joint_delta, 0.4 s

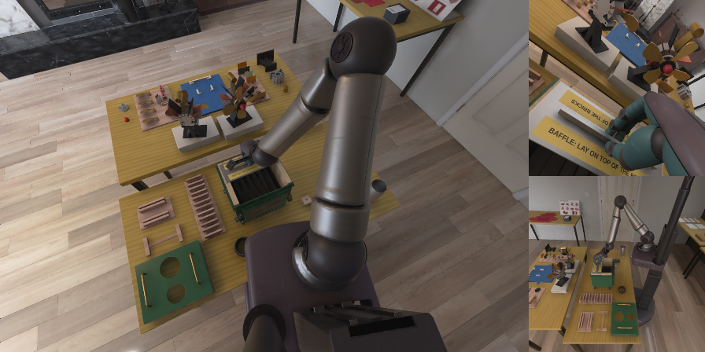R joints 13 50 33 125 28 -32 -45, 468 140 237, 2 1 -100, 96 28 2, 2, tips 15 37 124, 24 54 126, 6 54 125, -10 42 56, -22 42 51. Torso joints 835. Base. Camera 6 145 981, 46 -7 -88, -14 -99 0

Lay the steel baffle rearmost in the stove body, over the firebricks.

R497460500508525527495517t500492500i500510499m500509499r500497503l500500503 B500500500
